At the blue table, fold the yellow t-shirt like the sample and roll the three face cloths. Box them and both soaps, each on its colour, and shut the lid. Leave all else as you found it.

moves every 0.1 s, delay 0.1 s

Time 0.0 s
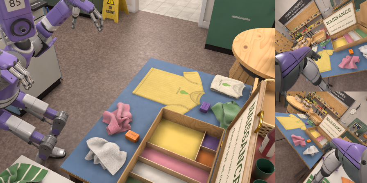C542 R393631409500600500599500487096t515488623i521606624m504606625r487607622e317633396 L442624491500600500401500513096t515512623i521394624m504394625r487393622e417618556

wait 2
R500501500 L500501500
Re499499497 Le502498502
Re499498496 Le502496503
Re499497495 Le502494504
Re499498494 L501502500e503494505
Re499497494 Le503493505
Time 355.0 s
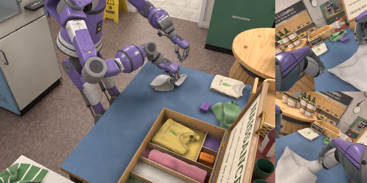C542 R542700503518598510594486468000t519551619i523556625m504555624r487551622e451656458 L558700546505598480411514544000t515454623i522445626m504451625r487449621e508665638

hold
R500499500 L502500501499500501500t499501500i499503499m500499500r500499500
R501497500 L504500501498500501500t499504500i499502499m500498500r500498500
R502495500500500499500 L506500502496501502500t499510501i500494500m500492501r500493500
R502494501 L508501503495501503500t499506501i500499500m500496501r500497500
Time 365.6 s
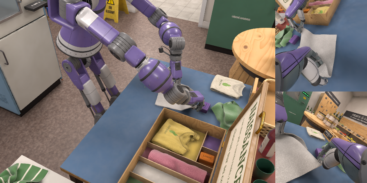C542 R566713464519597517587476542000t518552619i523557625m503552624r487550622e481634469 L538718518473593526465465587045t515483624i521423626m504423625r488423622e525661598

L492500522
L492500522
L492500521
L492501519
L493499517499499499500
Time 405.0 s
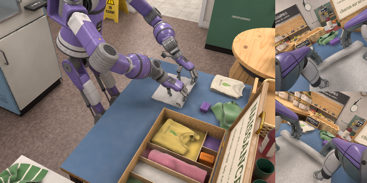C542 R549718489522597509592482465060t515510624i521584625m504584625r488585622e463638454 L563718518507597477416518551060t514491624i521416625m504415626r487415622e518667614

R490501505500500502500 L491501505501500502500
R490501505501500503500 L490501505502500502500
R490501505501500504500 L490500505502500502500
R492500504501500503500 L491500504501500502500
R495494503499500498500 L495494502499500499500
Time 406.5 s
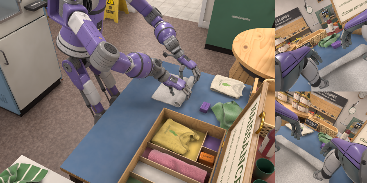C542 R552715487525597507591479465060t515510624i521584625m504584625r488585622e464636454 L567715517510596475416521550060t514491624i521416625m504415626r487415622e519666613

hold
R502506499499500499500 L504506498500500499500
R504511498 L507511497
R504512498502500504500 L506512497502500504500
R504508498505500510500 L505508498506500509500
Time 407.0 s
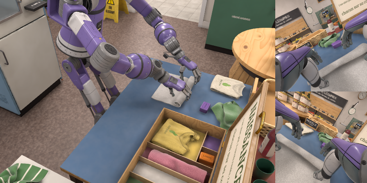C542 R553718487525597507591479465060t515510624i521584625m504584625r488585622e465638455 L568718516510596476416521550060t514491624i521416625m504415626r487415622e519667611

R503505499505500513500 L503505498508500512500
R502505499505500514500e520479508 L501504499508500513500
R501503499506500514500 L501503500508500513500
R501501499506500513500 L501502500508500512500e512486484
R498500502503500509500 L497500500505500508500
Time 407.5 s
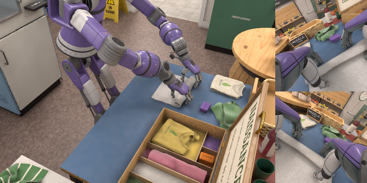C542 R553720487502599516593504464060t515510624i521584625m504584625r488585622e474629459 L569720516489599489414496551060t514491624i521416625m504415626r487415622e525661603

R494499503500500503500 L494499503501500502500
R490498505498500496500 L490498505497500496500
R488497505497500492500 L490497506495500492500
R488497506496500489500 L489497506494500490500
R490496505496500488500 L490496506494500490500
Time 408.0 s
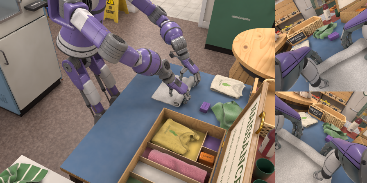C542 R550720488503599515593503464060t515510624i521584625m504584625r488585622e472629457 L565720518490599488414498551060t514491624i521416625m504415626r487415622e524662607

R490496505496500489500 L489496505494500490500
R490496505496500490500e485511494 L489496505494500491500
R489498505496500491500e488510496 L490498505495500492500
R490499506497500493500 L491498505496500494500
R490499505498500495500 L490499505497500495500
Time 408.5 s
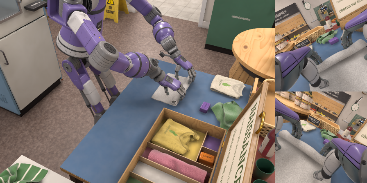C542 R544718491523597508592481465060t515510624i521584625m504584625r488585622e462637453 L560718520508597477416519551060t514491624i521416625m504415626r487415622e517667617

R490499505499500496500 L490499506498500497500
R489500505 L489500506
R490500505 L490500505499500499500
R491500505 L491500504
R490501505 L491501505500500501500
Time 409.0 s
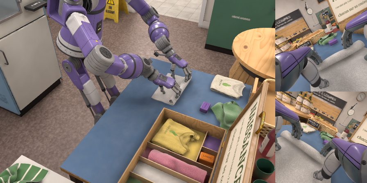C542 R540717493527596506591477465060t515510624i521584625m504584625r488585622e459639452 L556717522512596475417524550060t514491624i521416625m504415626r487415622e514669621

R491501505500500501500 L491501505
R491500505500500502500 L491501505501500501500
R491501505501500502500e500497499 L490501504502500502500
R491501504501500502500 L490501504502500503500
R491501505501500503500 L491501504
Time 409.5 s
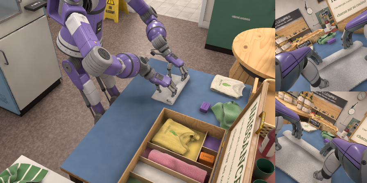C542 R535717496525596507591479465060t515510624i521584625m504585625r488585622e457639451 L550717525510597476416521550060t514491624i521416625m504415626r487415622e512669624

R491501505501500503500 L492501505501500502500
R495500503 L495500503
L498500501
hold
hold
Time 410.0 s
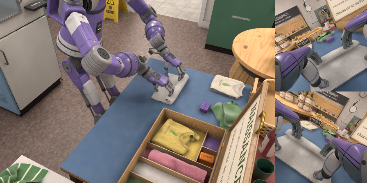C542 R532718497522597508592482465060t515510624i521584625m504585625r488585622e457639450 L547718527508597477416518550060t514491624i521416625m504415626r487415622e512669625

R499501501501500502500 L499501501502500502500e506496499
R498502501502500505500 L498502501503501504500
R498502501502500505500 L499501501503500505500
R499501500502500504500 L499501500502500504500
R499500500501500502500
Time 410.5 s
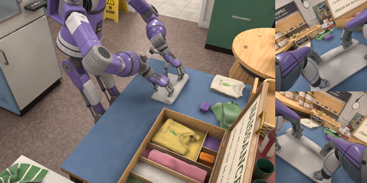C542 R531718498517598511593488464060t515510624i521584625m504585625r488585622e458637450 L546718527502598480415512551060t514491624i521416625m504415626r487415622e514668624

R500500500500500500500 L499500500500500500500
R500499501499500498500 L500498500499500498500
R500499500499500498500 L500498500499500498500
R500498500499500498500 L500498500499500498500
R500498500499500497500 L500498500498500498500
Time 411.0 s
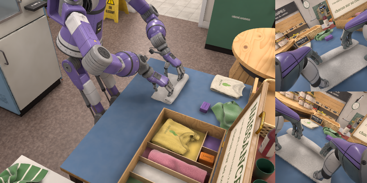C542 R531718498518598510592486464060t515510624i521584625m504585625r488585622e457638450 L546718527503598480415513551060t514491624i521416625m504415626r487415622e514668624

R500498500499500497500 L500498500498500498500
R500498500499500498500 L500498500499500498500
R500498500499500498500 L500498500499500498500
R500498500 L500498500499500498500
R500498500
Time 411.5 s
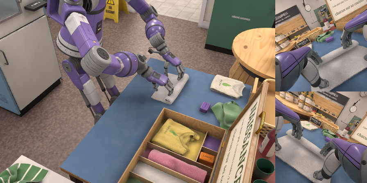C542 R531717498522597508592482465060t515510624i521584625m504585625r488585622e456639450 L546717527507597477416518551060t514491624i521416625m504415626r487415622e513668625

R500498500500500499500 L500498500499500499500
R500498499 L500498500499500499500
R499498500499500498500 L500498500
R500498500 L500498500500500499500
R500499500 L500498500499500499500
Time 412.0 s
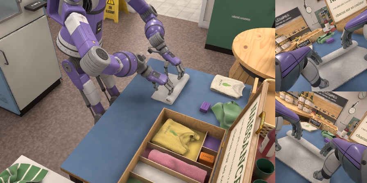C542 R531715498525597507591479465060t515510624i521584625m504585625r488585622e455639450 L547716527509597476416520550060t514491624i521416625m504415626r487415622e512668626

L500498500499500499500
R500499500
hold
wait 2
R497499501500500499500t500503500i500499500r500496500e501498500 L497500502t501498500i500501500m500501500r500502500
R495499502i500497500m500497500r500497500 L494499504t501491499i500505500m500502499r500504500
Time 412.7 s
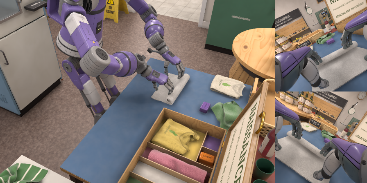C542 R531715498525597507591479465060t515510624i521584625m504585625r488585622e455639450 L547715527510596475416521550060t514491624i521416625m504415626r487415622e512668626

R494499503t500505500m500499500r500495500 L492499505t500497500i500502500m500502500r500502500
R494499503t501515499i500492500m500496500r500496500 L493499504500500499500t500494500i500504500m500503500r500504500
R494499503t500502500i500496500m500496500r500498500 L494500503t501482497i500511499m500507499
R495500502t500507500i500495500r500497500 L494500503t500498500i500505500m500504500r500505500
R495500502499500499500t501517497i499489499m500493499r500498500 L495499503t500499500i500502500
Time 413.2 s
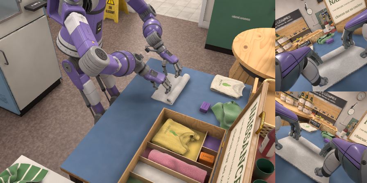C542 R528714499526596507591478465044t515520624i521577625m504581625r488579622e454639449 L543715529511596475416522550043t515479624i521423625m504420625r487420622e510669629

R495500502t500500501i500497500m500496500r500496500 L495500503t499506502i500499501m500501501
R496501502500500501500t500497500i500499500m500499500 L496501503500500501500t500500501i500501500m500501500r500502500
R497502502501500503500t499492502m500499501 L496502502501500502500t501491498i500506499m500503499r500504500
R497503502502500503500t500498500m500497500r500497500 L497503502502500503500t500499500i500502500m500505500
R497506501502500504500t500501500i500499500m500498500r500497500 L497506501502500503500t500492499i500504500m500503500r500504500
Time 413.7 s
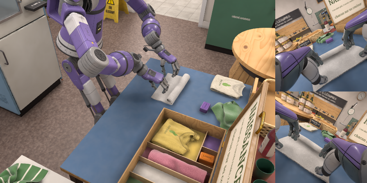C542 R526715500525597507591479465037t515522624i521572625m504576625r488575622e454639449 L541715530510597476416521550037t515477624i521427625m504423625r487425622e509669630

R497508500502500504500i500501500r500497500 L498508501502500504500t499502501i500500501
R498509501501500504500t501509499i500496500m500499500r500497500 L498509501502500504500m500501500r500502500
R499511501501500504500t500501500i500499500m500498500r500498500 L499511500503500504500t500495499i500504499m500503500
R501511500502500504500t500503500i500498500r500498500 L500512500503500504500t500499500i500503500m500502500r500502500
R501509500502500503500t501514496i500492498m500495499 L500509500t500498500i500502500
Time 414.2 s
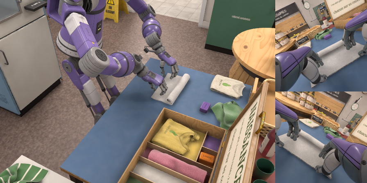C542 R524720500517598510593487464030t516526624i521570625m504572625r488570622e455640450 L539720531502598480415512551027t515473624i521431625m504428625r487429622e510669628

R500505500501500502500t500499500i500498500m500497500 L501505500501500502500t501492498i500506499m500502499r500504500
R500503500t500505499i500497500r500496500 L500503500t500503500i500499500m500503500r500501500
Rt500509498i500495499m500496499e503498500 Lt500506501i500498500
Rt500509498i500495499m500497499r500496500 Lt499509502r500499499
Rt500507498i500496499m500497499r500497500 Lt500502501i500501500m500502500r500501500
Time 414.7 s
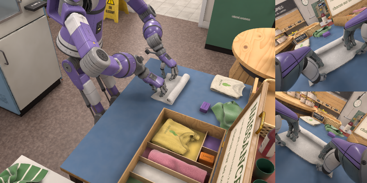C542 R525721500515598511593490464016t516535622i521564624m504569624r488567622e455640450 L540721531500598481415510551026t515472624i521432625m504431625r487432622e510669628

Ri500498500m500497500r500496500 Lt500496500i500503500m500501500r500505500
Rt500499501i500500501m500498501 Lt501483496i500510498m500505499
Rt500496502i500501501r500497500 Lt503472490i499516495m500508497r500504500
Rt500498501m500499500r500497500 L501502500t503476490i499514495m500509497r500504500
Ri500499500m500498500r500497500 L501502500500500500500t501488495i500508498m500506499r500504500
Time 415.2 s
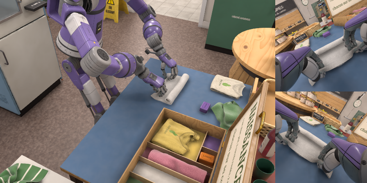C542 R525721500515598511593490464009t516539622i521561624m504565624r488563622e456640450 L540721531500598482415510551005t516458621i521441623m504436624r487436622e510669628

R500502500t500502500i500498500 Lt502487494i500509497
R501502499t501509497i500494498m500496499 L501502500t502484493i500512496m500505499r500503500
R501502499t502518493i499489496m500494498r500498500 L501502499t502481491i499513495m500506498r500503500
R501502499t503526487i499484494m500491497 L501502499i499514495m500506498r500503500
R501502499t504528485i499483493m500491497 L501502499t503477489i499517494m500507498r500503500e503497499
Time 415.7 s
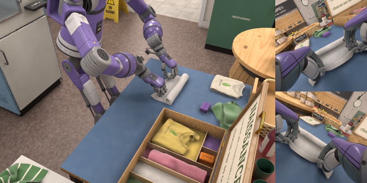C542 R525721500515598511593490464004t516542621i521559624m504562624r488560622e456640450 L540721530500598482415510551002t516458621i521441624m504440623r487440621e510669627

R502502499t504530482i499480491m500491497r500498500 L502502499t504471484i499521492m501509497
R502502499t505531481i500479491m501490497r500498500 L502502499t504469482i499522490m501510496r500502500
R503502499t506531481i502478491m501490496 L502502499t504468481i498523489m500511496r500502500
R503502499t507532481m501490496r500499501 L503502499i500524489
R503502498t505533480i499477490m500489496r499499501 L504502499t505468481r500502500
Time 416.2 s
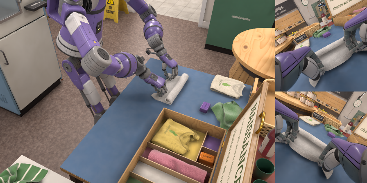C542 R526721500515598511593490464001t516543621i520559624m504559624r488556621e456639451 L541721530500598482415510551001t515457621i519441625m504442624r487444621e512669627

R503502498r499499501 L504502498t505467480i499525489m501511495
Rt502534480
Rt502535479m501489495r500500501 Lt505466480i500526488r500500501
Ri494477489 Lm501511495r500500501
Lr500500501
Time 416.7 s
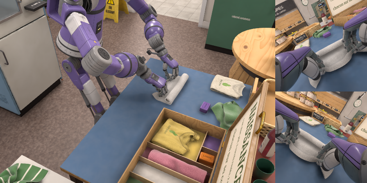C542 R527721499515598511593490464000t519543622i526558625m504558624r488553621e457639451 L542721529500598482415510551000t517457622i521441625m504443624r488448621e512669626

hold
Ri499475489
hold
R500502499
R501499499501500502500m500489495 L501499500501500501500
R502496499501500503500r500501500 L502496500502500503500
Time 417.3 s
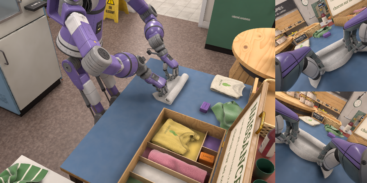C542 R527721499515598511593490464000t517544622i521559625m505558624r488553621e457639451 L542721529500598482415510551000t516457622i520441625m504443624r488448621e512669626

R503492498501500504500i498475488 L503492499502500504500i500527488
R504489498502500504500 L504489498502500504500t504470484i500524490m501510496
R504488498502500505500m501489495 L505488497503500504500t503477489i500520492m501507497
R505489498502500506500 L505489497503500505500t502483493i501515494m501505498r500501500
R507489497503500508500 L507489497504500507500t502484494i501514495
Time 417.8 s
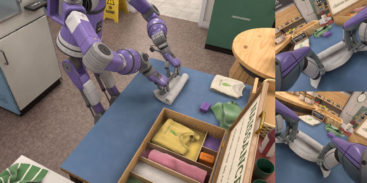C542 R529717498507599514593498464000t518544622i523559625m504557624r488553621e458634450 L544717528494599486414502552001t516458622i519441626m504443625r488448622e515666624

R508490496504500509500t503535478e512480501 L508490497505500508500
R509490495504500509500r500499500e513479502 L509489495505500508500
R509491495503500509500e513481503 L509491495505500508500
R509492495503500509500i497475488e512484505 L510492495505500508500
R510493495504500509500e513485506 L511494494506500509500
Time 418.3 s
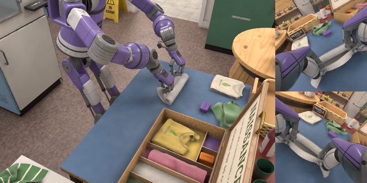C542 R532712497492598520592515464000t518543622i523559625m504557624r488553621e464625450 L547712527480598494415486551001t516458623i520441626m505443625r488449622e522662618

R511496495504500509500 L511495494505500508500
R511498494503500509500 L511498494505500508500
R512497494503500508500 L512497494505500507500
R512497494503500508500 L513498494505500507500
R512498494503500508500 L512498493505500507500
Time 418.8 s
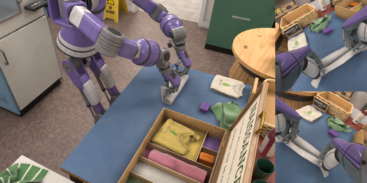C542 R538709494477594526589531466000t517543622i521559625m504556624r488552621e470620454 L553709524466594503419469549001t516459623i520442626m505443625r488449622e527659609

R512499494503500508500e513499511 L512499493505500507500
R511501494503500507500 L512500494504500507500
R511501495503500506500 L512501494503500506500
R511503495503500506500 L512502494503500505500
R511504495502500506500 L511504494503500505500
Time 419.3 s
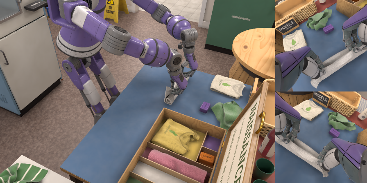C542 R543709491465589530584544468000t517543622i521558625m504556624r488552621e476621459 L558709521454588509423456547001t516459623i520442626m505443625r488449622e529655598

R510505495502500505500 L511505495503500505500
R509505496502500505500 L510505495503500504500
R507505496501500504500 L507505496503500503500t501481492i500515495m500506498
R505504498501500503500 L505504497t501483493i500514495
hold
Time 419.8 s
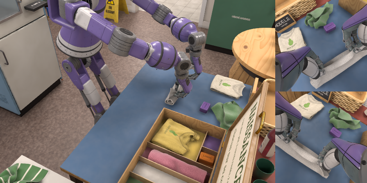C542 R548711489457584533579553470000t517543622i521558625m504556624r488552621e482627467 L563712519447584514427447544001t516460624i521443626m505444625r488449622e530651586

L501500500500500500500r500501500
hold
L500500500
Rt504535478 Lt501482493
R501501499499500499500t503530484i499479491m500492497r500501500 L500501499499500499500t500485494i499511496m500504498r500499500
R502502499499500498500t500512495i499489496m500497499r500504500 L501502499499500498500t499495498i500506498m500502499r500496500
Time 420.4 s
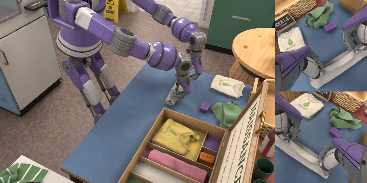C542 R548712489457584533579553470000t517543622i521558625m504556624r488553621e482627467 L563712519447584514427447544001t516460624i521443626m505444625r488450622e530651586

R502502499499500497500t498495501i499499500m500502501r500507500 L501502500498500497500t499504500i500499499m499497500r500491500
R502502499499500497500t498492502i499500500m500502501r500505500 L501502500498500497500i500500499m500499500r500494500
R502502499499500496500t498488502i500504500m500506501r500506500 L501502500498500497500t498509501i500495500m500494500r500492500
R502502499499500496500t499493501i500502500m500503501r500502500 L501502499498500497500t499506501i500497500m500498500r500497500
R502502499499500497500t500493500i500505500m500505500r500505500 L501502499498500497500t499507500i500494500m500495500r500494500
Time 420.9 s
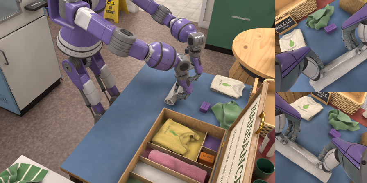C542 R549713489462587532582548469013t515533625i521560625m504561625r488561621e481627466 L564713518452587511425452546012t515467624i521440625m504439625r488440621e530652588

R502501499498500497500t500499500i500501500m500501500r500502500 L501502499498500497500t500501500i500499500m500499500r500498500
R502501500498500497500t500496500i500505500m500505500r500506500 L501502500498500497500t500504500i500495500m500494500r500494500
R501501500499500496500t500499500i500502500m500502500r500502500 L501501500498500497500t500501500i500498500m500498500r500498500
R501501499t500495500i500506500m500506500r500506500 L501500499t500506500i500494500m500494500r500494500
Rt500499500i500501500m500501500r500501500 L501500499t500502500i500499500m500499500r500499500
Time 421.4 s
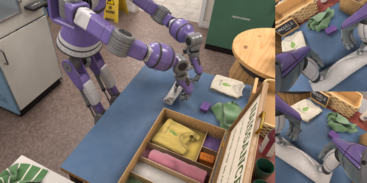C542 R550713488467590530585542468024t515528625i521566625m504566625r488567621e480626464 L565714518457590508422458547023t515472624i521434625m504434625r488433621e529654591

R502500499500501501500t500494500i500506500m500506500r500506500 L501500499t500506500i500494500m500494500r500495500
R502500500500500502500t500499500i500501500m500501500r500501500 L501500499501499501500t500501500i500499500m500499500r500499500
R502500500501500502500t500494500i500506500m500506500r500506500 L501500499501500502500t500506500i500494500m500494500r500494500
R502501500501500502500t500499500i500501500m500501500r500501500 L501500499501500502500t500502500i500499500m500499500r500499500
R501501499501500502500t500494500i500506500m500506500r500506500 L502501499501500502500t500506500i500494500m500494500r500494500
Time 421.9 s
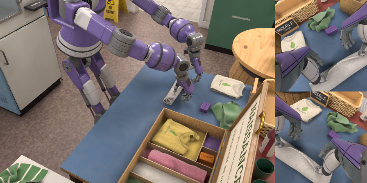C542 R551714488465589531584544468034t515523625i521572625m504572625r488573621e481627466 L565714517455589509423456547035t515478624i521428625m504428625r487427622e529653589

R501500500501500502500t500499500i500501500m500501500r500501500 L501500499502500502500t500501500i500499500m500499500r500499500
R502500500501500502500t500494500i500506500m500505500r500505500 L501500499502500502500t501506500i500494500m500494500r500494500
R502500500500500502500t500494500i500505500m500505500r500505500 L501500498501500502500t501505500i500495500m500495500r500495500
hold
R500500500i500502500 Lt500502500
